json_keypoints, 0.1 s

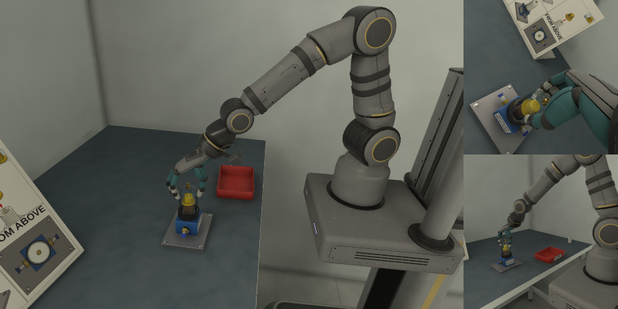R 489 126 963, 0 -1 -100, 97 23 0, 38, tips 12 14 104, 17 64 105, 3 65 105. Base. Camera 362 700 1371, 5 -89 -46, -100 -8 5
{"arm": {"points": [489.4, 127.4, 1083.0, 461.1, 119.9, 963.1, 517.1, 133.1, 962.8], "thumb": [11.9, 14.5, 104.2], "index": [17.5, 64.4, 105.1], "middle": [2.9, 64.8, 105.2]}, "base": [0.0, 0.0, 0.000]}

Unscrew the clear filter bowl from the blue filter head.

{"arm": {"points": [490.5, 126.1, 1082.8, 471.6, 114.4, 962.9, 508.0, 137.1, 962.6], "thumb": [13.6, 44.5, 94.5], "index": [16.9, 44.7, 100.3], "middle": [3.6, 52.9, 102.2]}, "base": [-0.1, 0.0, 0.000]}
